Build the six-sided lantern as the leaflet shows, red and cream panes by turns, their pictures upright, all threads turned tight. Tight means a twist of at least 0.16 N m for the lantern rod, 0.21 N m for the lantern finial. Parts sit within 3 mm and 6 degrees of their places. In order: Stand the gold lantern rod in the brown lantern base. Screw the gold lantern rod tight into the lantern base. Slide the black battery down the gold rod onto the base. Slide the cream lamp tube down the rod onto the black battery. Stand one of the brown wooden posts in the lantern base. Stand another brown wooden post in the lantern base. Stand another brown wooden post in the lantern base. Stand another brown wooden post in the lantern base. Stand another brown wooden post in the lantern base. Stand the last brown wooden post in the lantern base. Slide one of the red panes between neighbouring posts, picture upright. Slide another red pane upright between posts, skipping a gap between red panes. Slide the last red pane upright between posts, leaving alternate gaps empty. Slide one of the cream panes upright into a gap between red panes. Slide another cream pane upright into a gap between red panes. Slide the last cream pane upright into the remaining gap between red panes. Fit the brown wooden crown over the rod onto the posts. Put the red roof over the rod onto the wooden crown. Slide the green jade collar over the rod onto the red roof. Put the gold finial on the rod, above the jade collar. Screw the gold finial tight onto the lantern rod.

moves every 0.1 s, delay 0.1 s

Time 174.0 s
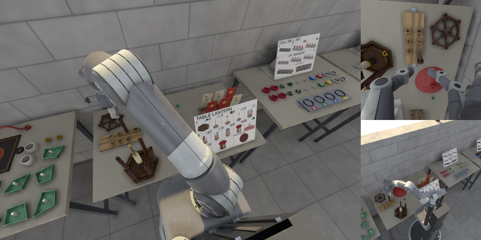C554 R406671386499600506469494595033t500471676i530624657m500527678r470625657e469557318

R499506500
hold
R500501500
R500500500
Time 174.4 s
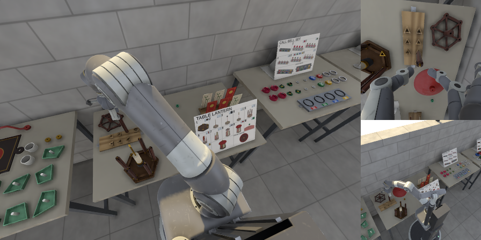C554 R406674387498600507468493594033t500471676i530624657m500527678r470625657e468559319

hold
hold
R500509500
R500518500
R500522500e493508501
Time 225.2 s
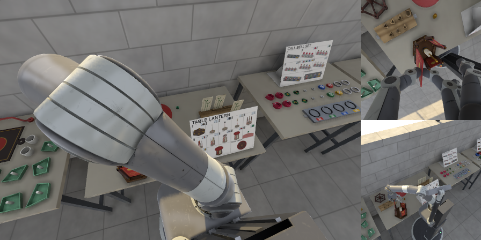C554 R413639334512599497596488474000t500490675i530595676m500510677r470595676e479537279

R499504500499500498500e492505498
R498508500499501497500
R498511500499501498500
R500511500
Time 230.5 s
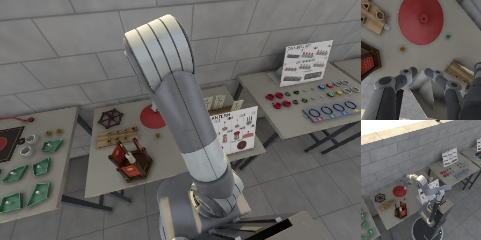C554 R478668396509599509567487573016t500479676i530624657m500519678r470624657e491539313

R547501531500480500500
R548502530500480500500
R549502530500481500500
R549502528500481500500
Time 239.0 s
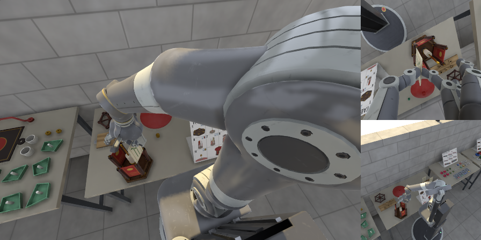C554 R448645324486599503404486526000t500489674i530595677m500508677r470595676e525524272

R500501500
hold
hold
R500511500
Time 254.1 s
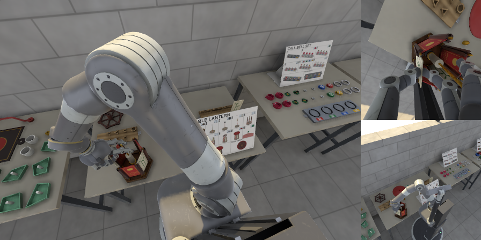C554 R417678316511599509570485570000t500490675i530594676m500509677r470595676e481540301

R500517500t500518491m500473485
R501511500t500506497m500490496
R501506500t500499500m500501500
Rt500498500m500502500
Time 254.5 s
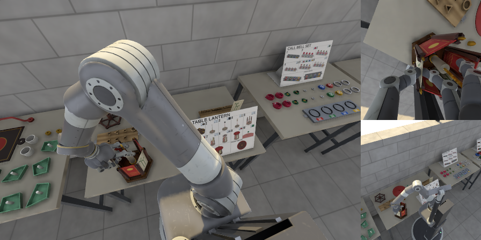C554 R417685316511599510570486570000t500489675i530594676m500510677r470595676e476544303

R501502500t500497500m500503500
Rt500496500m500503500
R500500500t500494500i500514493m500505500r500515492
Rt500495501i500517491r500517491
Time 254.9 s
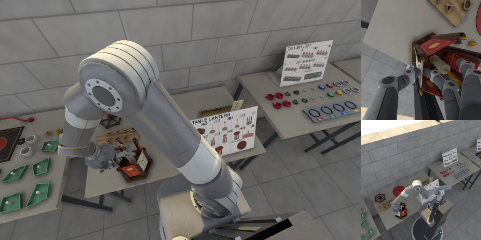C554 R417686316511599510570486570004t500485675i530595676m500513677r470595676e476544303

Rt500496501i500521488m500503501r500520488
R500494500i500517488r500516489
R500483500i500513490r500513490
R502469501t500497500i500506495m500502500
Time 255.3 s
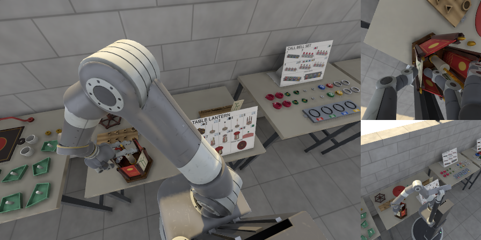C554 R417684315511599510570486570012t500481676i530619662m500517678r470619662e477543302

R503456502r500504496
R505448504500499500500t500498500i500504496
R509446507r500503498
R514447511499498499500i500502498r500505496
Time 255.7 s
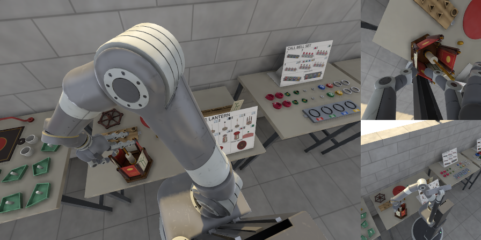C554 R419664317510599510570486570016t500479676i530622659m500519678r470621660e487536298

R520449516499496499500r500503497
R526455522500495499500
R533463527500494500500i500505496r500500499
R538472531499493499500r500503497
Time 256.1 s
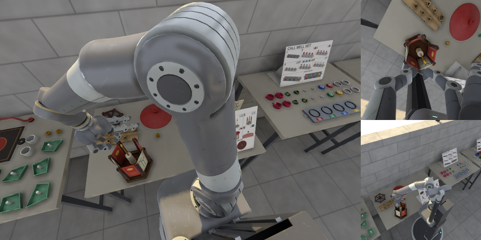C554 R428642325509599511565486575017t500479676i530622660m500519678r470622659e503529291

R542482534500493499500i500502498r500503497
R543491535500493499500r500503497
R544498535500492499500r500503497
R544503536500492499500r500503497
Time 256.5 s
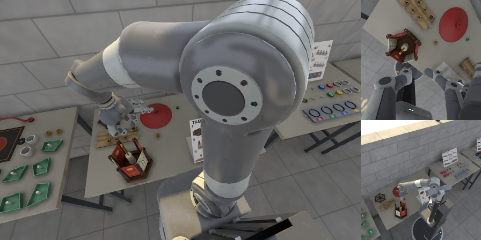C554 R447635340508599511556487582017t500479676i530625657m500519678r470620661e516525284

R545507536500493499500r500503497
R545510536500493500500
R544511534500492500500r500503497
R545511534501492500500r500503497
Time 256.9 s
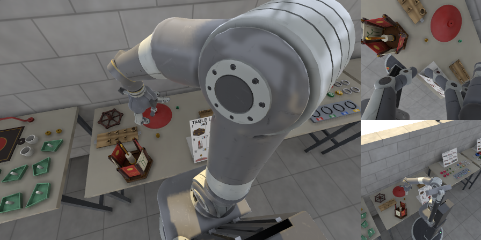C554 R467639356506599511545488588017t500479676i530625657m500519678r470619662e521525283

R545512533501493500500r500506494
R546511532501493499500r500507494
R547511531500492499500
R547511530500492500500r500504497
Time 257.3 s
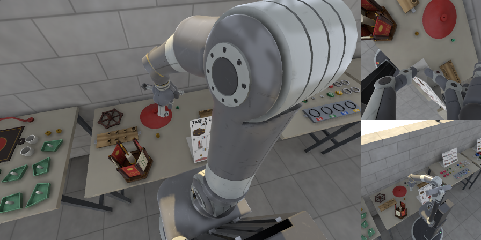C554 R487644371505599512534487593017t500479676i530625657m500519678r470621661e522525286

R547511530501492500500r500503497
R548511529501492500500
R548511528501493500500
R549512528501493500500
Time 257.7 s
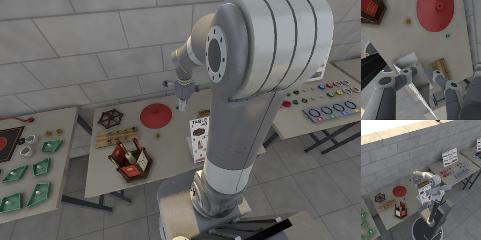C554 R508649385502599512522488597017t500479676i530625657m500519678r470624657e523526294

R550512527500492499500
R549511526500492499500
R550511525501493500500
R551511524501493500500
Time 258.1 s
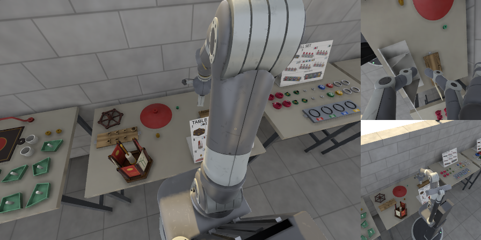C554 R530655397501599512510488599017t500479676i530625657m500519678r470625657e525529306

R551511523501492500500
R551511523500492500500
R551511523500493499500
R552512522501493499500e526516525
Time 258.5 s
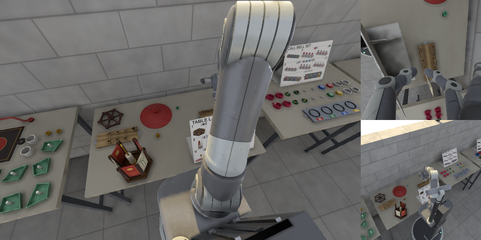C554 R553660407499599511498489599017t500479676i530625657m500519678r470625657e532535319

R551512521501492500500
R552511521501492500500
R551511523501492500500
R551513522501493500500
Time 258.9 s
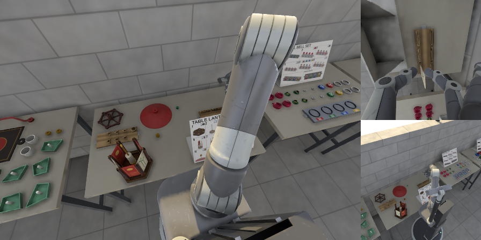C554 R576665417498599511486489598017t500479676i530625657m500519678r470625657e544543331

R550517521501493499500
R544521518500494499500
R534524515500495500500
R522523510501497500500
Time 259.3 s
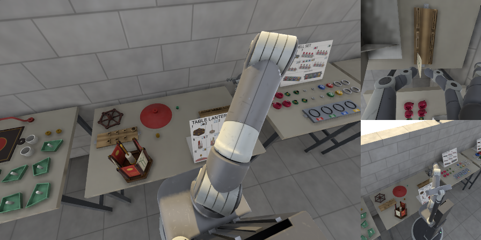C554 R597673426497599510476489596017t500479676i530625657m500519678r470625657e557556341

R510519504
R502513501501499499500
R499508500
R499504500
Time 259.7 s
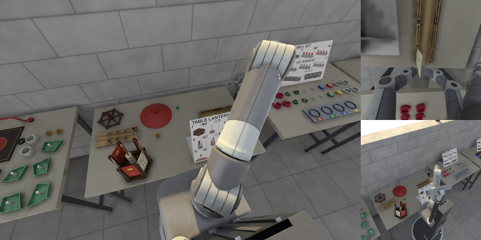C554 R601681428497599511473489596017t500479676i530625657m500519678r470625657e562564345

R499502500
hold
hold
hold
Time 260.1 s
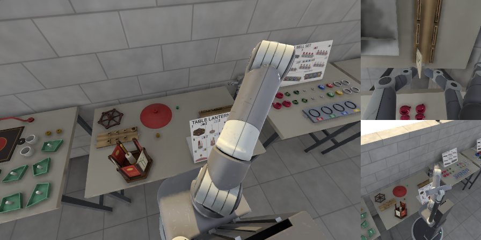C554 R601682428497599511473489596017t500479676i530625657m500519678r470625657e562564346

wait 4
R499500500
hold
hold
hold
R500509500500501500500
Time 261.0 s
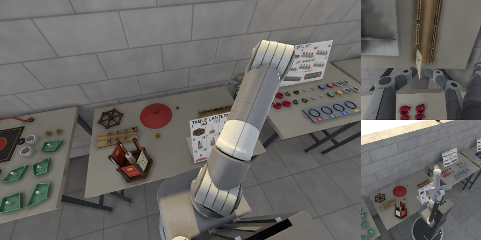C554 R601682428497599511473489596017t500479676i530625657m500519678r470625657e562564346

R500518500
R500520500500501500500
R501515501501501500500t500504500m500496500
R500510500t500505500m500495500
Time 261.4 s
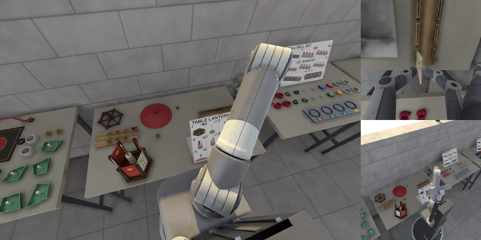C554 R601689428497599511475489596017t500479676i530625657m500519678r470625657e563567347

R500506500m500495500
Rt500505500m500495500
Rt500505500m500495500
Rt500505500m500495500
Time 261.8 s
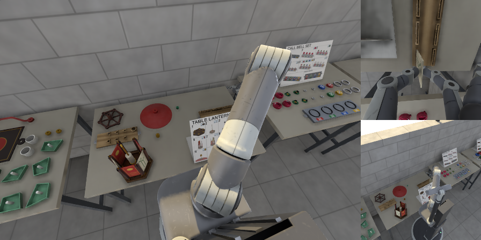C554 R601691429497599512475488596005t500484676i530625657m500513678r470625657e564568348

Rt500505500m500495500
Rt500501500m500499500
Rt500509496i500497503m500485493r500496503
R500498500t500518490i500493506m500471483r500493506
R500488500t500524486i500493506m500462476r500493506
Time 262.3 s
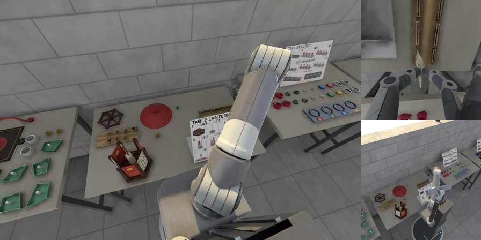C554 R601691429497599512475488596000t500488676i530624657m500510678r470624657e564568348

R499476500i500492506m500464477r500492506
R496467499500499500500t500523487i500492506m500463477r500492506
R492463497500496500500t500523488i500492506r500492506
R481463494500490500500i500492505r500492505
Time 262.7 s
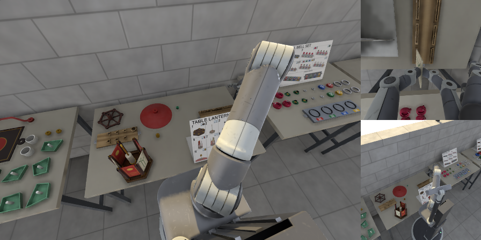C554 R600682428497599512474488596000t500489675i530615665m500509677r470615665e562563345

R468466491499485500500i500492505r500492505
R457472488499480500500i500493505r500492505
R450478486499476500500i500492504r500492505
R447484485499475500500i500495502r500492504
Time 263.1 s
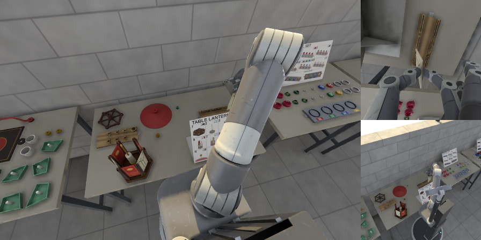C554 R587667425495599511454488588000t500489675i530606671m500509677r470605671e556552337

R446487485499474501500i500500499
R445488484499473501500i500497501r500496502
R446488483499474500500i500494503r500497501
R445488483499474500500
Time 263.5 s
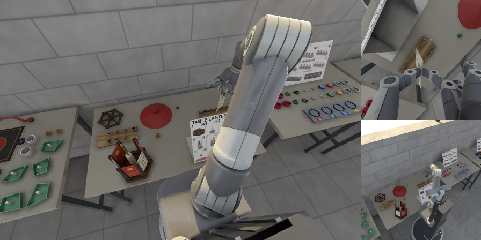C554 R564661417491599508423488563000t500489675i530601673m500509677r470597675e549543329

R445488483499473501500
R446488482499474501500
R446488481500474501500
R446488480500473500500
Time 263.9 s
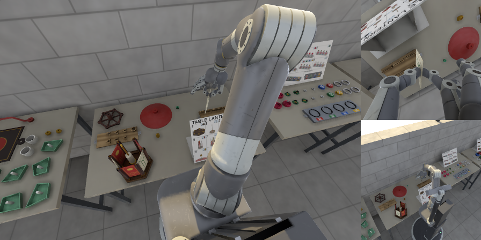C554 R539655409489599503404488527000t500489675i530595676m500509677r470595676e542537321

R447488480499474500500
R447488479499474501500
R448488478499474501500
R448488477499474500500
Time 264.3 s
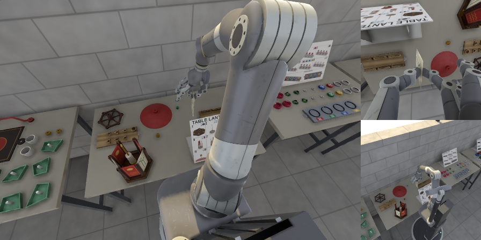C554 R515650400488599499402488486000t500489675i530595676m500509677r470595676e536533315

R448488477500474500500
R449488476500474501500
R450488475499474501500
R450487474499474500500
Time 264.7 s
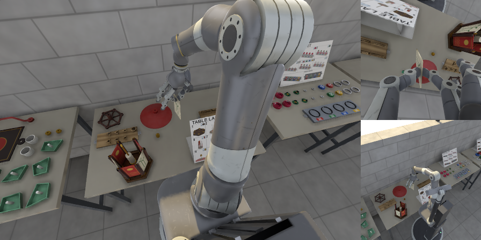C554 R493645389490599494416488448000t500489675i530595676m500509677r470595676e530531310

R450488473499474500500
R451488471499474500500
R452488470500474501500
R452488469500474501500
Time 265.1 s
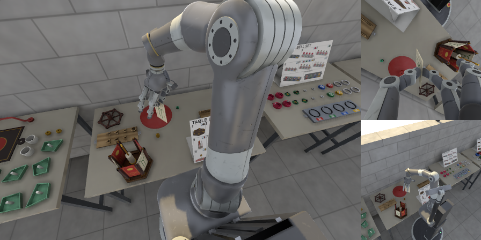C554 R470639376494599490444488418000t500489675i530595676m500509677r470595676e525530308

R452488469499474500500
R452488469499474500500
R453489469500474501500
R453492469500475501500
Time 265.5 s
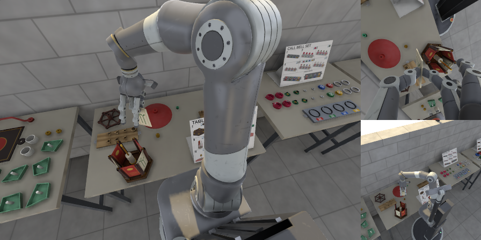C554 R449634362498599488481488403000t500489675i530595676m500509677r470595676e519531309

R455496470500476500500
R463504476500480500500
R474511483499486501500
R486514490499492501500
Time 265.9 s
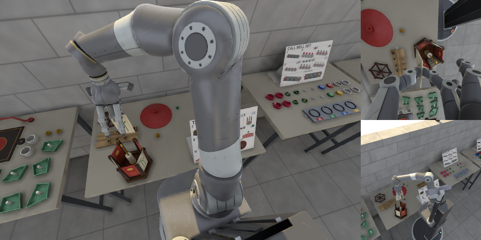C554 R430632349503599488517488402000t500489675i530595676m500509677r470595676e512534314

R494514496500496501500
R498511499
R500506500
R501503500
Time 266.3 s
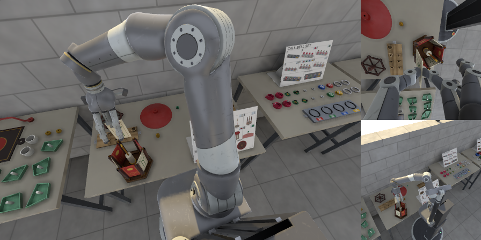C554 R426638346503599488525488404000t500489675i530595676m500509677r470595676e509536318

hold
hold
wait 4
R501500500
hold
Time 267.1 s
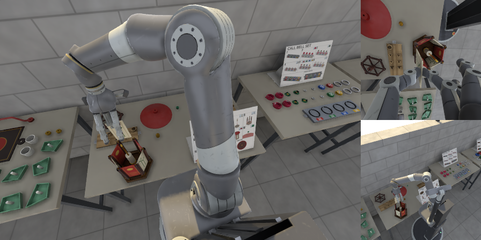C554 R426639346503599488525488404000t500489675i530595676m500509677r470595676e509536318

hold
hold
R501504501498500499500
R502508502497500499500
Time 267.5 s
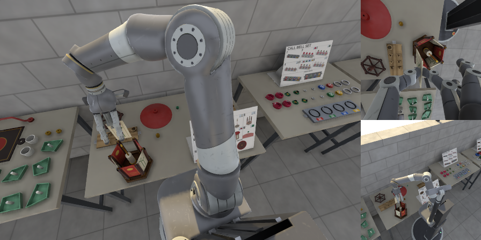C554 R426639347503599488525487404000t500489675i530595676m500509677r470595676e509536318

R501511502498500500500
R501512500
R501511499
R500509500
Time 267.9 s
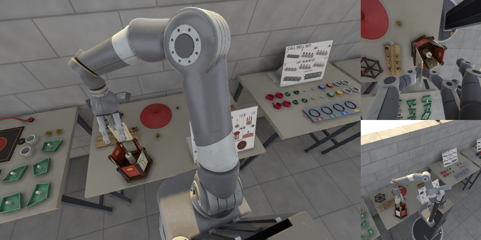C554 R427644347504599485525485404000t500489675i530595676m500509677r470595676e508538321

R500506500
R500504500
R500502500
hold
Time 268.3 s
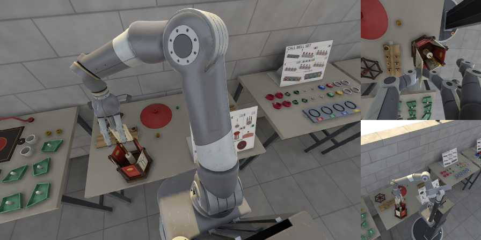C554 R426647347503599485525485404000t500489675i530595676m500509677r470595676e508539322

hold
hold
R500511500
R500523500
R500534500
